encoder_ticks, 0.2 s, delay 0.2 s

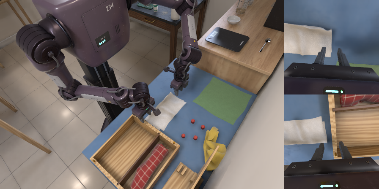R joints -15 0 -24 115 -26 -103 48, 325 -53 135, 0 1 -100, 0 -100 -1, 44. L joints 40 54 -76 105 -68 -34 131, 344 220 70, 0 1 -100, 1 100 1, 34. Torso joints 865. Base. Camera 647 -332 901, -45 39 -80, 75 65 -10
1879,2047,1780,3358,1752,881,2595,44,2506,2660,1180,3248,1270,1661,3535,34,865,0,0,2048

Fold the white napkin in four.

1874,2048,1792,3366,1751,879,2584,44,2500,2657,1179,3253,1273,1651,3553,34,865,0,0,2048
